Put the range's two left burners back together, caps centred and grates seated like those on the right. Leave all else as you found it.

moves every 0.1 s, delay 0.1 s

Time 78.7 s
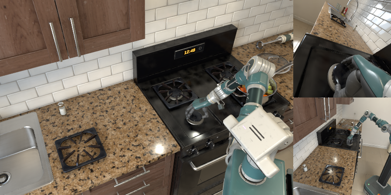C545 R570789505491599494401491505072t518509610i523596627m503596628r487591626l479539560e617676468

hold
hold
Rt500501500i501506498m500509499r500506500
Ri502510497m500510499r499510498
Ri502510497m500510499r500510498
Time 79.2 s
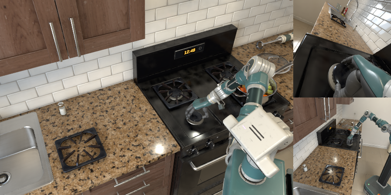C545 R570789505491599494401491505075t518510610i524599626m503601628r486595626l479539560e617676468

Rt500499500i501510497m500510498r500510498
Ri499510496m501510497r500510497
Ri498506497m501510497r500510497
Rm501508498r500507497
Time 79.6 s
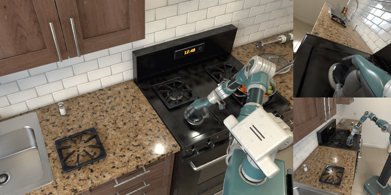C545 R571789505491599494401491505088t518509610i524612622m503614625r486609622l479539560e617676468

Ri499504498r500506497
Ri500504498m500502499r500505497
Ri500504498
Ri500504498
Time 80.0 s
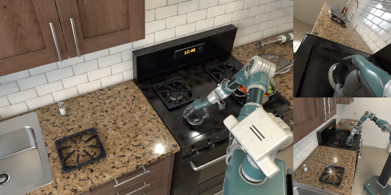C545 R571789505491599494401491505093t518509610i523614621m504620623r486617618l479539560e617676468

hold
Ri500504498
R502496498i500504498
R506489498i500504498
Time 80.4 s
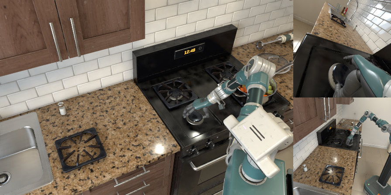C545 R570789505491599494401491505095t518509610i523618619m504620623r486618618l479539560e617676468

R507477498i500504498
R504465498
R500463498
R499469499i500502499
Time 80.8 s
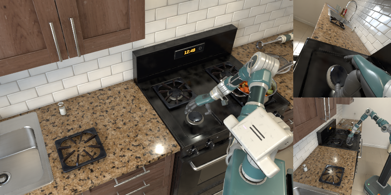C545 R572779505491599494401491505096t518509610i523621617m504620623r486618618l479539560e618669465

R500481499
R500490499
hold
hold
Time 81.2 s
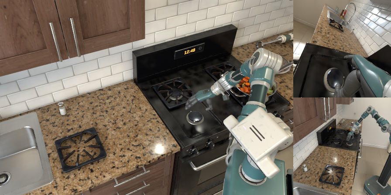C545 R572772504491599494401491505096t518509610i523623616m504620623r486618618l479539560e617662462

R500500499
Rt499500500i500499500
Rt498499503i500497502m500499500r500499500
Rt501493510i500492504m501495501r500479504
Rt500485513i501487507m502491502r502439492
Rt498483510i501487507m502489502r504428461
Rt497487503m501491501r503453449
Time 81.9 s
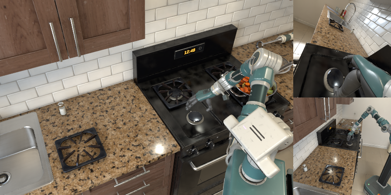C545 R572773505491599494401491505096t518501620i523615620m505615624r487588621l479539560e617662462

Ri500496502r502485460
Rt499497499
hold
Rr500500498
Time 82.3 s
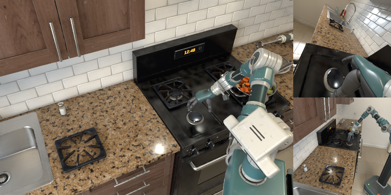C545 R572773505491599494401491505096t515488623i524606624m506606625r490540569l479539560e617662462

B501501500
Rr500500499 B504504499
B511510497
B518517495
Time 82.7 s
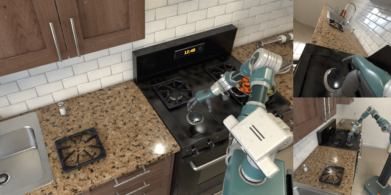C545 R572773504490599494401491505096t515487623i524606624m506606625r490540567l479539560e617662462

B526524493
B532530492
B539536490
B544540489
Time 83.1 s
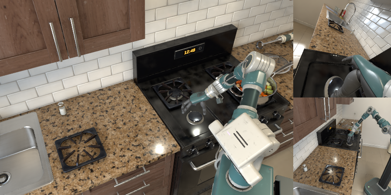C545 R562772498490599494401491507096t515487623i524606624m506606625r490540567l479539560e607662456

B548544487
R499500499 B551547486
B553549485
B555550485
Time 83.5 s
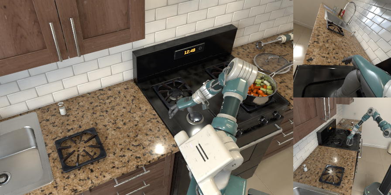C545 R543773489490599495401491511096t515487623i524606624m506606625r490540567l479539560e588662445

B556551485
B556551485
B554550486
B551547486
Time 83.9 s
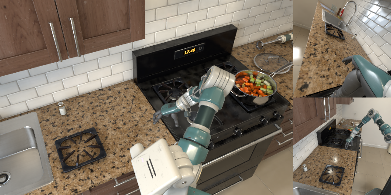C545 R521773478490599495402491515096t515487623i524606624m506606625r490540567l479539560e564662433

B548544487
B544540488
B539536490
B533531491
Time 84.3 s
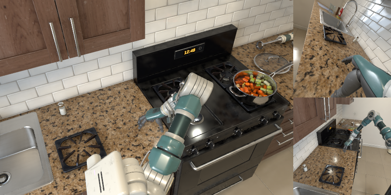C545 R502773470490599495402491518096t515487623i524606624m506606625r490540567l479539560e543662423

B527526492
B521519494
B513512496
B506505499
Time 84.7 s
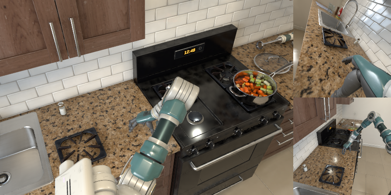C545 R492772466490599496403491520096t515487623i524606624m506606625r490540567l479539560e530663417

hold
hold
hold
hold
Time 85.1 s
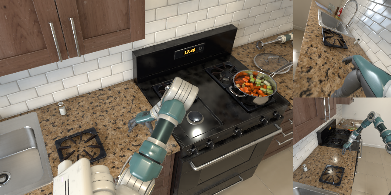C545 R491773466490599496403491521096t515487623i524606624m506606625r490540567l479539560e529663417

hold
hold
hold
hold
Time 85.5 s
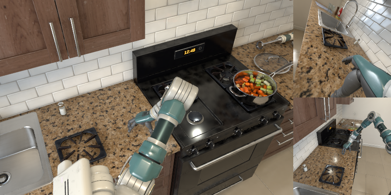C545 R491772466490599496403491520096t515487623i524606624m506606625r490540567l479539560e529662417

hold
R486499499498501503500t500507501i500495501m500498500
R471498499495503505500t500513502i500490501m500492500
R454498499492505508500t500517501i500486500m500487500
R446498499490506509500t500514500i500488500m501487500
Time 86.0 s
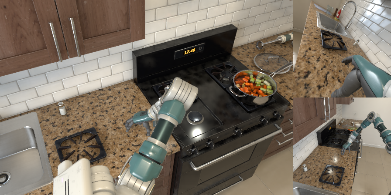C545 R486772466486599493403488522092t515494624i524600625m506603625r490540567l479539560e528664418

R441499499490506511500t500512500i500488500m501488500
R442498499490506511500t500513500i500487500m500488500
R442498499490507511500t500515500i500488500m500488500
R442498498489507511500t500512500i500488500m500488500
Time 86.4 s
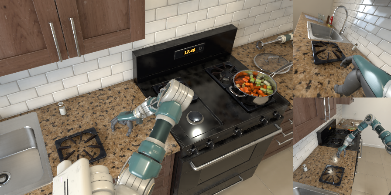C545 R463772466472594481408479532058t515512624i524583625m507586625r490540567l479539560e526671423

R441498498490507512500t500509500i500488500m500488500
R442499498490506512500t500508500i500489500m500488500
R445501497490506511500t500502500i500495500m500490500
R452504495491505510500t500503500i500497500m500495500
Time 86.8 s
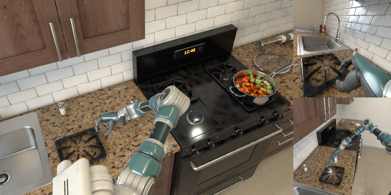C545 R439771465456585470415471544028t515525624i524568625m506571625r490540567l479539560e524684427

R464510492495504506500i500498500m500499500
R477515490499502503500t501514496i499492498m500495498r500500497l500500498
R488512492t500502500i500499500m500499500r500500499l500500499
R496505495t501509498i499496499m500495499r500500498l500500499
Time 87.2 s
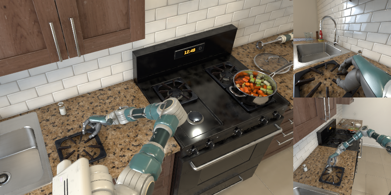C545 R423774463447578466420468551017t515531624i523563625m506565625r490540566l479539559e525702429

Rt499495502i501504501m500501501r500500501l500500501
hold
hold
Ri500501500
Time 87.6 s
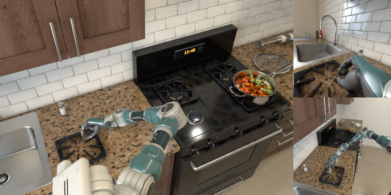C545 R422776462447578466420467551016t515532624i524563625m506563625r490540566l478539559e525705429

Rt500499500m500501500
R502499497
hold
hold
hold
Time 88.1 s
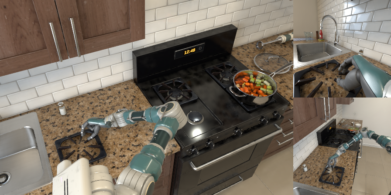C545 R422776462447578466420467551020t515530624i524564625m506564625r490540566l478539559e525704429

R505508500500501500500
R508517502
R507523502
R502522500
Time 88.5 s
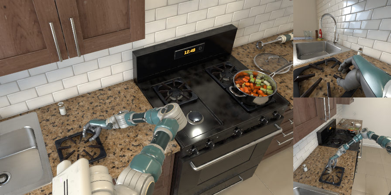C545 R424780463446578467421468552020t515530624i524564625m506564625r490540566l478539559e525707429

R500518498
R500512498
R501505498
hold
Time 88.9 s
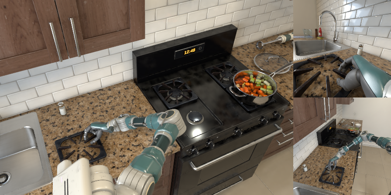C545 R424786464446578467421467552020t515530624i524564625m506564625r490540565l478539559e525715428

Rr500500502
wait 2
Rt500505500i500496500m500495500
hold
R500503497t500505500i500496500m500495500r500500501
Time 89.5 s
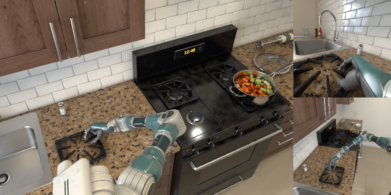C545 R424787464446578467421467552015t515532625i524562625m506562625r490540565l478539559e525715428

Rt500505500i500496500m500495500
Rt500505500i500496500m500495500
Rt500505500i500495500m500495500
Rt500500499i499500500m500495500
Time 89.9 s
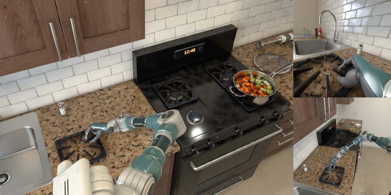C545 R424787464447578467421467551005t515537625i524558626m507556625r490541564l478539559e525715428

Rt501508498i499496499m500497499
Rt503524490i498488495m499491494r500500499l501500498
Rt505537480i497481491m498486490r500500497
Rt506540477i496479490m498486491r500500497l501500497
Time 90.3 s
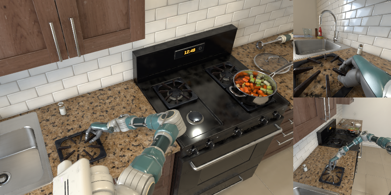C545 R424787464447578467421467551000t516540624i524557625m506549622r490541563l479539558e525715428

R500501496t505538477i494478489m499489493r500501498
Rm498491495r500501498l501500498
Rt503536478r500501498l500500498
R499499497t502535479m500494497r500500498l500500498
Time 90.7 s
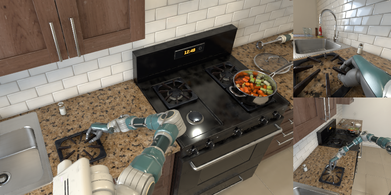C545 R424788464447578467420468551000t518544623i523556625m506545620r490544559l479539555e525715427

hold
R500499497499501501500t501535479l500501498
Ri496479489m501497498r500499499
hold
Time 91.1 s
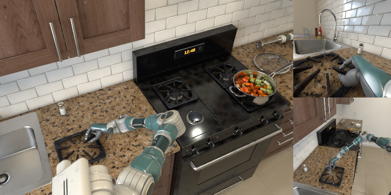C545 R424788463447578467421468552000t518544623i523556625m504542619r490544557l479540553e525716427

Rt500534479i496478489m501498499r500499499l500501498
R501495498499500501500
R501488498498500502500m500499500r500499499l500501499
R500479499497500504500
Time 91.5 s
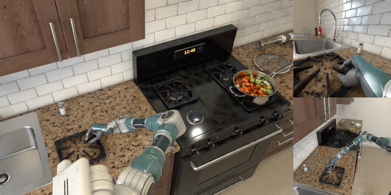C545 R424788463447578467421468552000t518544623i522555625m506544620r490544556l478541551e525716427

R500470500496500505500
R500467499495500505500
R502464499494500506500t499535479m500499500
R503469499494500505500
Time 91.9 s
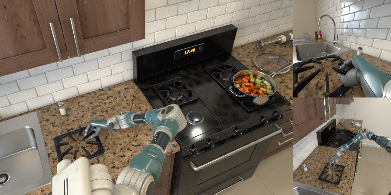C545 R424779463444575464422467553000t517543623i522556625m506543620r490544555l478541551e526709428

R502474499495500505500
R501483498496501504500
hold
Rt498535478
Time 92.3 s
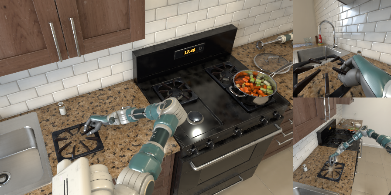C545 R424771463441571461423467555000t517543623i522556625m506543621r490544555l478541551e524700429

R502496498
Rt497535478m500501500
R504495498497500503500
R515495499497503503500
R529496502497507502500
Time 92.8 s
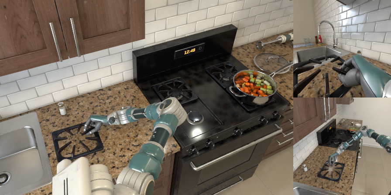C545 R424771464441571461424467555000t517543623i522556625m506544620r490544555l478541551e524700429

R545496506498511501500
R554496508498515502500
R560496510499517502500t496535479i497477488m500501501
R561496509498517502500
